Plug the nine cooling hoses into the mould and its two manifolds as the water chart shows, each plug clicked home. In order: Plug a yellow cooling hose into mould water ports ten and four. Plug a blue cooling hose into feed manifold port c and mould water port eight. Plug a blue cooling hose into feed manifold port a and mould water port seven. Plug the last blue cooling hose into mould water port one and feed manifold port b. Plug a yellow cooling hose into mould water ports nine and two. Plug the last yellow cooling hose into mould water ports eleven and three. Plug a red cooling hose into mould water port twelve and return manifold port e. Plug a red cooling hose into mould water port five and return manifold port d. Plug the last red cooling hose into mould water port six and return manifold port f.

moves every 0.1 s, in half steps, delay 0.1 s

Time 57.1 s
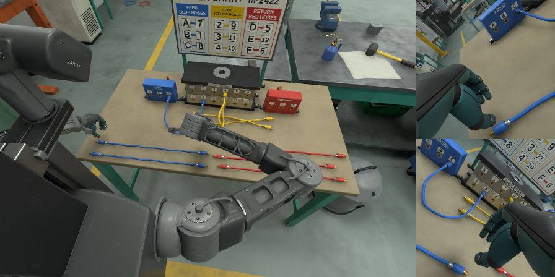C554 R494672381508600501518497598029t516525625i524568625m506569626r490540566e566633312 L373686395493600503485502401028t515475625i524432625m506431626r490460566e300627314

R499536492500498500500 L496518491500498500500
R496574487500496500500 L491536483
R494598481500496500500 L490548479500498500500
R494600481500496500500 L491550483500498500500
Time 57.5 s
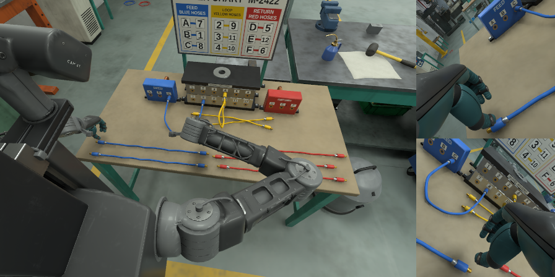C554 R494679379508600501517497599029t516525625i524568625m506569626r490540566e566635311 L373690393493600503486502401028t515475625i524432625m506431626r490460566e299628313

R496592489500496500500 L494546491500498500500
R497576494 L497538496
R499552496 L500532498
R499532496t499506500i500495500m500494500 L499526496t500494500i500504501m500506500
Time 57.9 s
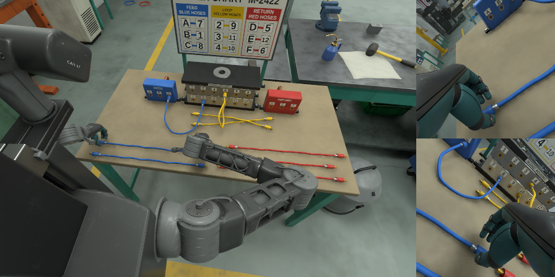C554 R493698376508600501514498599029t516525625i524568625m506569626r490540566e566642308 L371699391493600503487502401028t515475625i524432625m506431626r490460566e299631312

R500516498e500498502 L499516496i500504501
Rt500507500i500495500m500494500 L500510498i500505500m500506500
Rt501508499i500494500m500494499 Lt501493499i500507499m500506499
R504508499500500500500t501509499i500495500m500494499 Lt501492499i500507499m500506499
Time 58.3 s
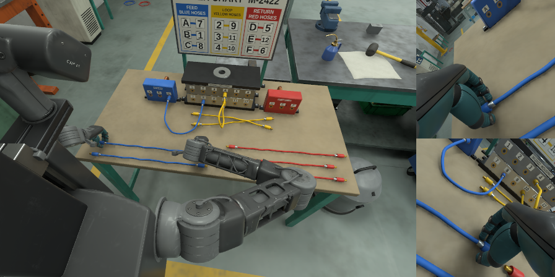C554 R492702376508600501514498599022t514526625i524563625m506563626r490540566e565642308 L372702390494600503487502401022t514473625i524436626m506437626r490460566e299631312

Rt501509499i500494500m500494500 Li500506500m500506500
Rt501509499i500494500m500495500 L498510500500498500500i500505500m500505500
Rt501504499i500494500m500501500 Lt501497499i500505500m500499500
Ri500494500m500501499 Li500506500m500499499
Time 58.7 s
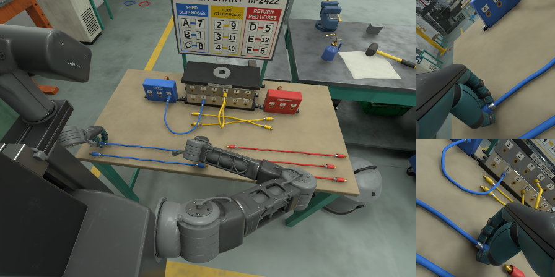C554 R493702376507600501514498599014t514528626i524557626m506558626r490540566e565642308 L372702390494600502487501401015t514472625i524443626m506442626r490460566e300631312

Rt501510498i499498499m500497499 Lt501495499i500504500m500501499
Rt502515497i499497498m500493498r500500498 Lt502489498i499502499m500505499r500500499
Rt502521495i498495497m500491497r500500497 Lt502483496i499502498m500507498r500500497
R502502500t503521494 L500502498t502480495i498505497m500508497
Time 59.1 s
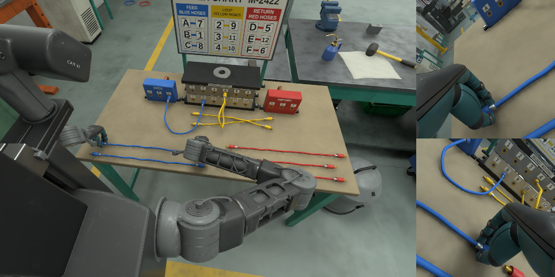C554 R493702376507600501514498599012t514528625i524554626m506557626r490540566e565642308 L371702390494600502487501401013t514473625i524447626m506443625r490460566e300632312

R498470502r500500497 L504470501r500500497
R495432505502498500500i499494497m499491496r500500497 L507430505502502500500r500500497
R490402510502486500500i499493497 L508402509502512500500t502483495i499507497
R488398512500472500500r500501497 L504398509502524500500r500500497e487462486
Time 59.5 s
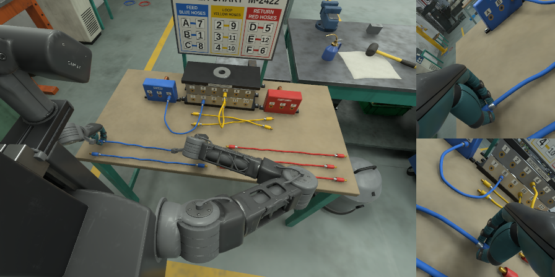C554 R492695376508600501514498599011t515530625i524555625m507558626r490540562e566640308 L372695390494600502487501401011t514470625i523445625m507443626r490460562e299630312

R487410517500460500500 L502410512500536500500e490462488
R484428521500452500500 L501426516500542500500r500499497
R480442524500448500500r500501497 L503442518500546500500
R476452523500446500500 L505454517500548500500
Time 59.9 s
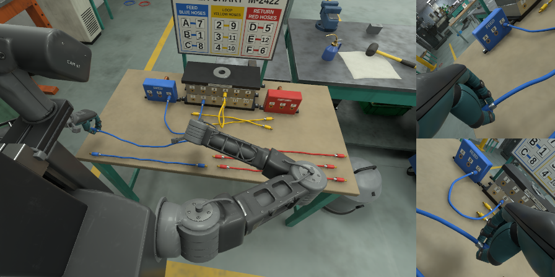C554 R489676380507600503487498599011t515530625i524555625m506558626r490541559e568633308 L373677393494600504464502407011t515470625i524446625m507443626r490460559e297623309

R472472523500446502500 L509472515500546498500i498506498m499509496r500499498
R470490524500446502500r500501499 L513490514500546498500
R465500522500446500500 L517498515500546500500
R462500523500448500500 L521500515500548500500r500499499
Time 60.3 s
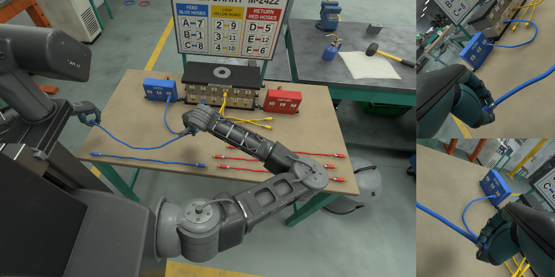C554 R483670385505600505450498586011t515530625i524555625m506558626r490542556e568631310 L375670396496600505435502424011t515470625i524445625m507443626r490458557e298622310

R458500524500448502500 L525500514500546500500
R456500524500450502500e475504541 L526502511500544500500
R461500519500458500500 L526502508500538500500e518500531
R470500514500468500500 L521500506500528500500e514502524
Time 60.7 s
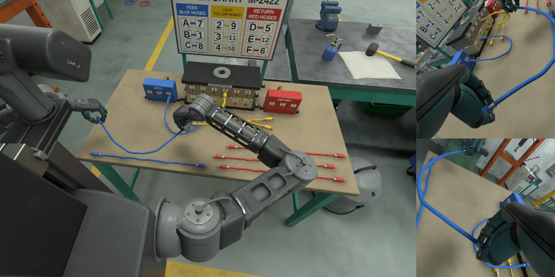C554 R474670390502600507421498562011t515530625i524555625m506558626r490543556e563632318 L380670399498600506414502450011t515470625i524445625m507443626r490457556e301623317

R483502507500480500500 L511498504500516500500e508504513
Lt500484495e503504504
hold
R500500500
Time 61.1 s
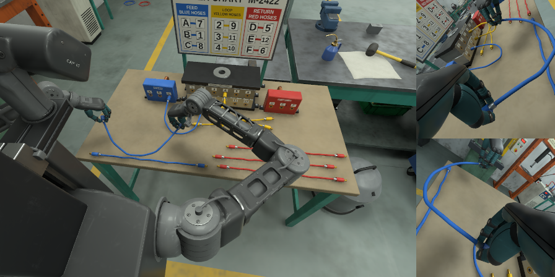C554 R470670392501600507412498548011t515530625i524555625m506558626r490543556e560633322 L383670400499600506407502462011t515470625i524445625m507443626r490457556e303624321

hold
hold
B504499498
B515498493
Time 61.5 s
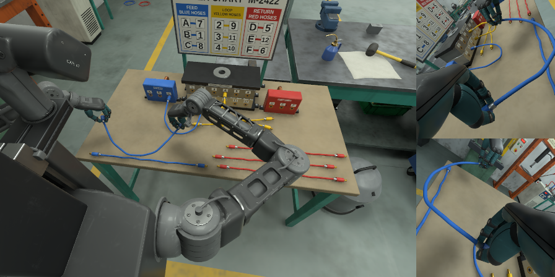C554 R470670392501600507413498549011t515530625i524555625m506558626r490543556e560633322 L383670400499600506408502462011t514470625i524445625m507443626r490457556e303624321

B531497485
B545495479
B554494475
B557495473
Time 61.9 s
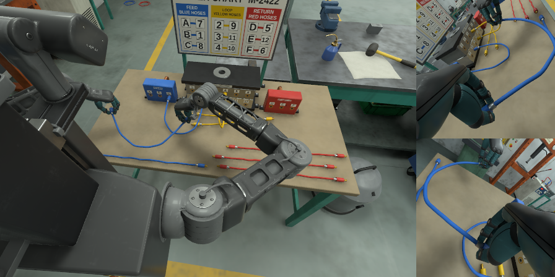C554 R478670404502600507415498553011t515530625i524555625m506558626r490543556e563633328 L391670416500600506406502466011t514470625i524445625m507443626r490457556e307624336

Lm499510495 B553497475
B544498479
B530499486
B513500493
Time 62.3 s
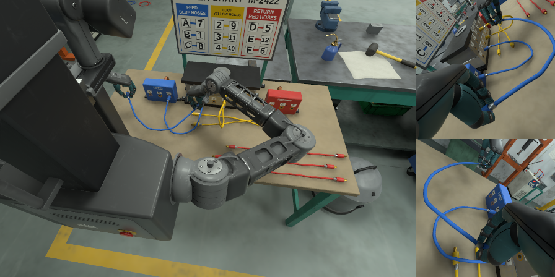C554 R489670422502600507419498558011t515530625i524555625m506558626r490543556e570633341 L404670441500600506404502473011t514470625i524445625m506443625r490457556e315624368

hold
hold
hold
hold
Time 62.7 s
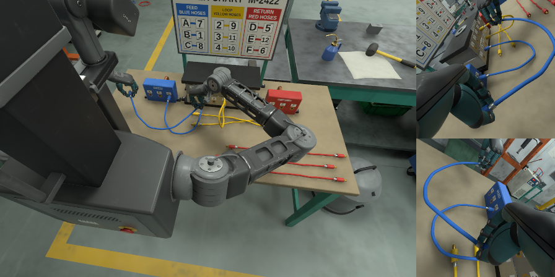C554 R490670422502600506419498559011t515530625i524555625m506558626r490543556e571633343 L404671441500600506404501473011t514470625i524445625m506443625r490457556e316624373

hold
hold
R499500498
hold
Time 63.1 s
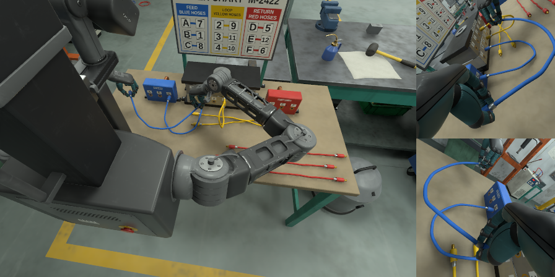C554 R490670422502600507419498559011t515530625i524555625m506558626r490543556e571633343 L405670441500600506404502473011t514470625i524445625m506443625r490457556e316624372

hold
hold
R491500524500484500500 L512500511500514500500
R482502551500468500500 L524502524500528500500
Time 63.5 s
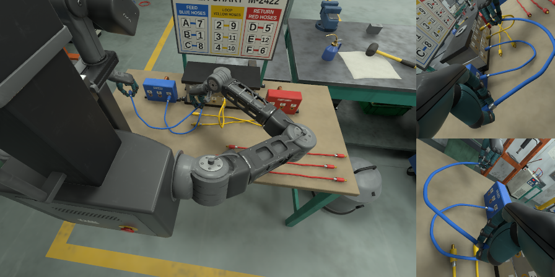C554 R490670423502600507419498558011t515530625i524555625m506558626r490543556e571633343 L405670442500600506403502474011t514470625i524445625m506443625r490457556e316624372

R472516572500458500500 L538516534500536500500
R464536574500456500500 L542536535500538500500
R463570562500460500500 L542570527500534500500
R469590547500468500500 L538592520500528500500
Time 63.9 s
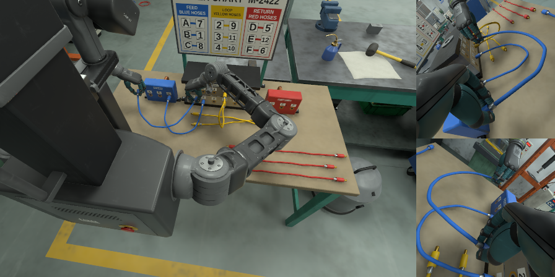C554 R484675437500600506405498531011t515530625i524555625m506558626r490543556e561637356 L413676448502600505400502500011t514470625i524445625m506443625r490457556e326627382

R476590530500478500500 L529586514500520500500t500485496i499506498m499510495e546532526
R482570522500486500500 L522562510500514500500
R490538514502492499500 L511532507
R495514504
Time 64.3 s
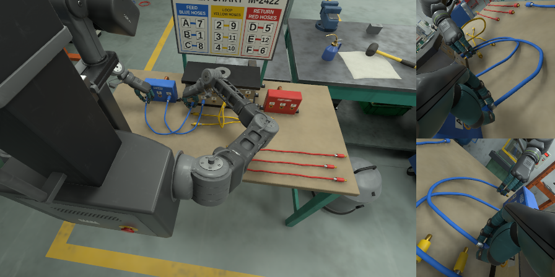C554 R479692444499600505401498517011t515530625i524555625m506558626r490543556e549644363 L418692451503600504401502514011t514471625i524446625m506443625r490457556e336634388

hold
hold
hold
hold
R502498506504494501500 L502500506506508498500
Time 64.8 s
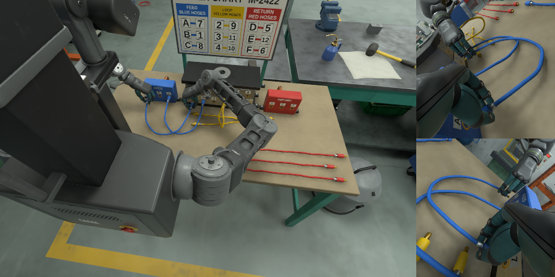C554 R479693444499600506401498516011t515530625i524555625m506558626r490543556e548645364 L418692451503600505401502514011t514471625i524446625m506444625r490457556e336635388

R502498512510488499500 L503500510510516499500
R502500512508490500500 L504500511508512500500
R502500512 L503500510
R503500510 L503500510
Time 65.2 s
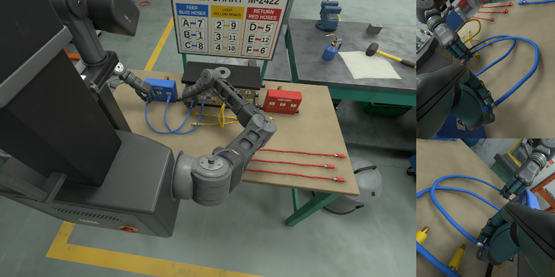C554 R479693446499599511401498510011t515530625i524555625m506558626r490543556e547645364 L419692453504599509402502521011t514471625i524446625m506444625r490457556e338636389

R501498510 L501500510
R502498512 L502498512
R502498514502500499500e494490508 L500498515502500499500
R504498513506500500500 L500498515508500498500
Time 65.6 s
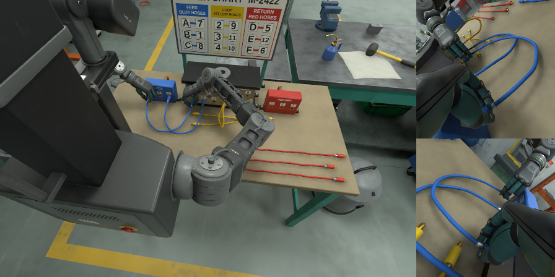C554 R480693448499599511401498510011t515530625i524555625m506558626r490543556e546645365 L419692455504599510402502521011t514471625i524446625m506444625r490457556e339636390

R506496513512502498500 L502496512512500498500t498484496i499505498m500510495
R504496511514502498500 L500494513514500498500
R504496511516500497500 L500494515516500497500
R504496513514500498500 L500494515516500497500
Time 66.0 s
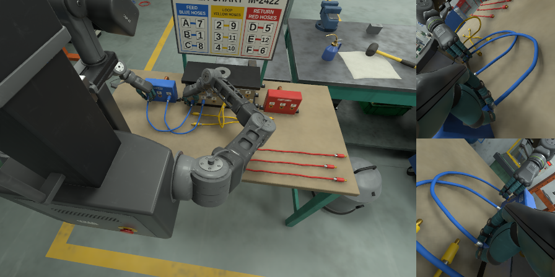C554 R480693449500599517401498510011t517531625i524556625m506558626r490543556e547644365 L419692456505599515402501522011t515471625i524445626m507444625r490457556e339636389

R507496515512500498500 L502494514514500498500
R506494513508502500500
R504494511
R504494511
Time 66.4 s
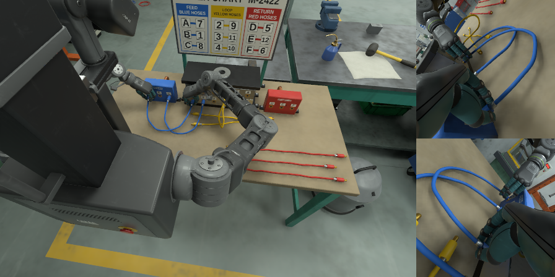C554 R480693450501597524400498510011t517531625i525556625m506558626r490543556e549645363 L419693457506597523402501522011t515470625i524445625m507444625r490457556e336636387

hold
R505494511504500499500t500523492i497490496m499489494 L500492513t497480493i498508497m498512493r500500501
R507496508t502537483i495483492m499482490r500500501 L497492511504500499500t499466485i496515493m498519488
R506496506504500499500t504548472i494476488m498476485 L497494509506502498500t503454475i495521489m497524483
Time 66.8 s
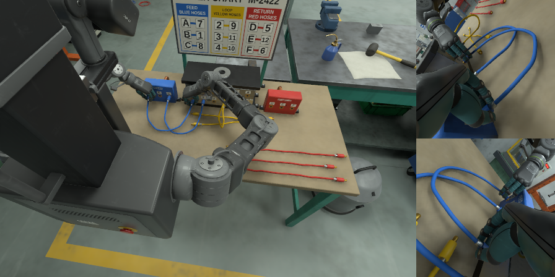C554 R480693450501597525400498510011t518531625i524556625m506558626r490543556e549645363 L419692457506597523402501522011t515470625i524445625m507444625r490457556e336636387

R507496508504500499500m500475485 Li495522489m498525483
R510494512504500499500i497474487r500500499 L500494515t504455475i495522489
R512494517 L500492521504500499500r500500499
R513492523502498499500t505546472 L498488528506502498500m498526483
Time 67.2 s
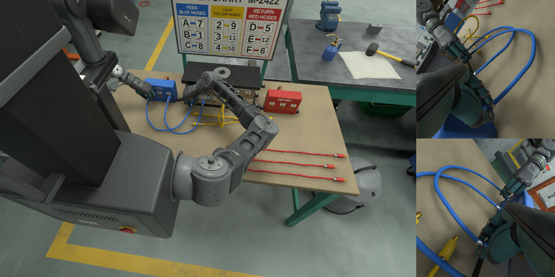C554 R480693450501596526400499509009t518534624i524557626m506558626r490543557e549645363 L419693457507597524403501523009t515469625i523445625m506443625r490457556e336636387

R513492523 Lt507452472i493524488m498525486
R513492521504502499500
R511492522 L501490525
hold
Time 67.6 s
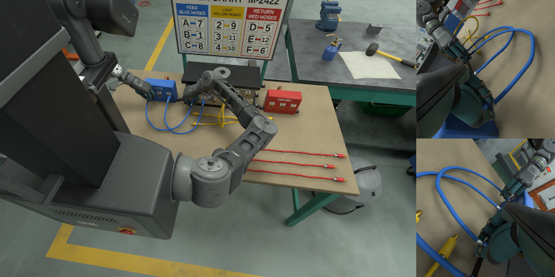C554 R480693450500597526400498507009t519534624i524557626m506558626r490543556e548645363 L419692457508597525403501525009t516468624i525445626m506443626r490457556e336637387

hold
hold
R513492523506502498500 L499490525504500501500
R515492527 L499490530506500500500
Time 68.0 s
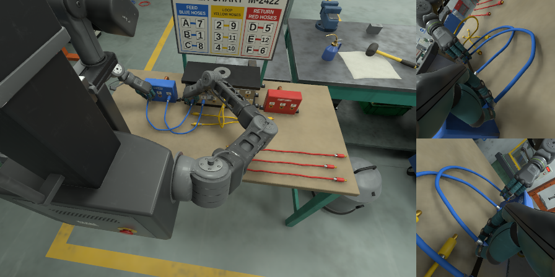C554 R480693450500596526400498507008t519534624i524557626m506558626r490543556e548645363 L419692458508597525403501525009t517467624i526444626m506442626r490457556e337637387

R516490533508502500500 L499488536510498499500
R518488538510502499500 L498486540512498498500
R521488540510504499500 L497486543
R521486542510504497500 L498486540508498498500
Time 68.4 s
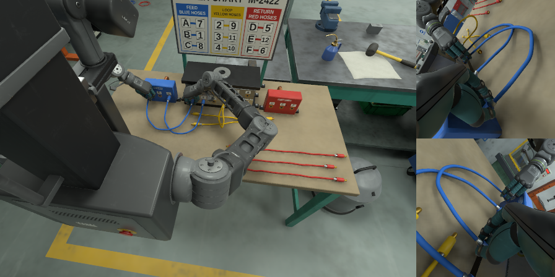C554 R481693451500596529400498506008t519535624i525558626m506559627r490543556e548645363 L419692459508596528403501526009t518466624i526444626m506442627r490457556e337637388

Lt504454473i491527487m498528484
L497486539508496500500
hold
hold
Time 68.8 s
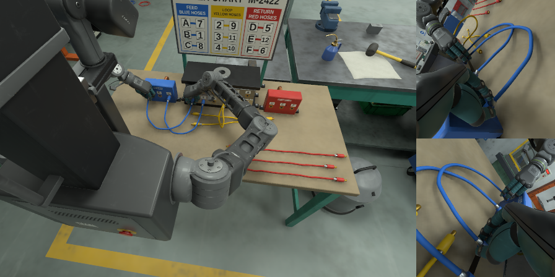C554 R481693451500595530400498506008t519535624i525558626m506559627r490543556e548645363 L419692459508595529403501526009t519465624i527443627m507441627r490457556e337637388

R510492520504502499500 L498492520504498499500
R504496505502502499500t502536482i495479491m499479489 L500496506502500499500t503455474i491526488m497527484
R503498503500502500500t500513496i498493498m500493497 L499498504t501465483i493520491m498521488r500500502
R503498503t500499500i500501500m501501500 L499498504t498489496i497501498m499504495r500502506
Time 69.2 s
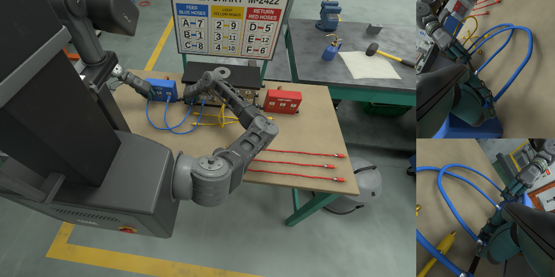C554 R481692451500595530400498506009t519534624i527558626m505558626r490543556e549645363 L419692459509595529404501527009t518466624i526443627m507441627r490457556e336637387

Rt500498500i499504500m501504500 Lt497507500i499490499m500492498r500504507
Rt500496500i500505500m500505500 Lt497509500i498487499m501490498r500502507
Rt498490500i498511499m500511499r500498504 Lt496511500i499489498m500491499r500500506
Rt497491500i498511499m500509499r500497506 Lt498507500i498494499m500495500r500500502
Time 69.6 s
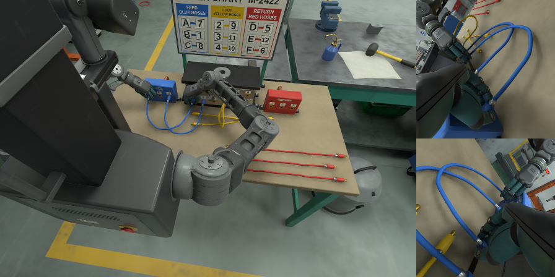C554 R481692452500595530400498506017t519531624i526563626m506563627r490543556e549645362 L419692460509595530404501526024t516472624i525433626m507434625r490461563e335637387

Rt497495500i498507499m500504499r500497507 Lt499502500i499500500m500499500r500500502
Rt497500500i499500500r500499506 Lm500501501r500500501
Lt501498501r500499502
R499496496r500501503 L499496498t501499500
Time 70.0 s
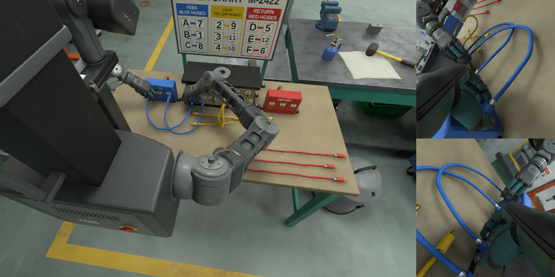C554 R481692452500595530400499506030t516524624i524570626m506569626r490539564e550645362 L419692460509595530404501526030t514476624i524431625m506431625r490460566e335637386

R502472480499506503500 L495476485498496501500e481482493
R507450462499516503500e542476474 L489456472497488499500e464472484
R519454454497532503500 L482464468495474497500r500500499
R528472454495546506500 L478484471492460496500
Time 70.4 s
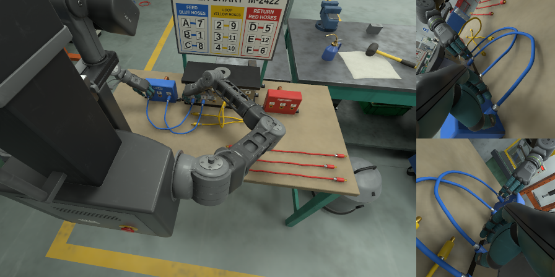C554 R482685447502595530401497514029t515525625i523569626m506569626r490540566e554643359 L417686456507595530402501520028t515475624i524432625m506431626r490459567e331634385

R532486455494554508500 L475498474492454496500
R531486457496554508500 L476500476492452494500
R531486459496554508500 L475502479492452494500
R533488458494556508500 L475502480492452496500
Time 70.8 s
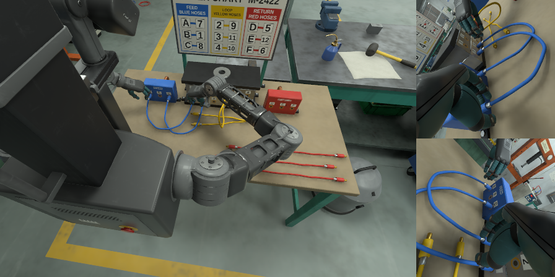C554 R489682437508596525414494550029t515525625i523569626m506569626r490540566e565640349 L412685450501597526401505486028t515475624i524432625m506431626r490459566e322631378

R533488458494556508500 L477504480492452496500
R533488458494556508500 L477502480494452495500
R533488458494556508500 L476502478494452494500
R533486458494556506500 L475502479492450494500
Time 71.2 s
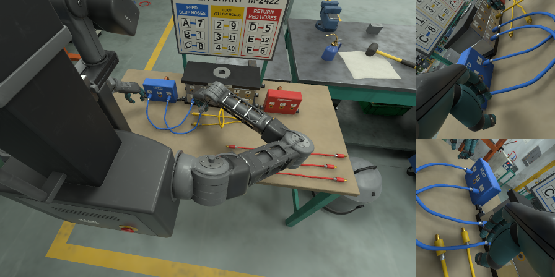C554 R496679428511598518442492581029t515525625i523569626m506569626r490540566e571639340 L406685446496598521412506453028t515475624i524432625m506431626r490459566e316629372

R533488458495556506500 L475502480492450496500
R534488460495556506500e511490480 L477502480492452496500e488494487
R534488460494554508500 L477502480492452496500
R534486460494554508500 L475502480492452496500
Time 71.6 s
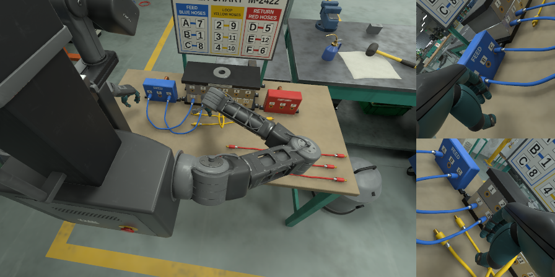C554 R503676419512599510479493597029t515525625i523569626m506569626r490540566e574638334 L401686441493599514434506425028t515475624i524432625m506431626r490459566e313629367

R533488458494554506500 L475504480492452496500
R531488459495554506500 L475502480492454496500
R529490464495548506500 L480502483494460495500
R523492472495538504500 L483502486495468497500
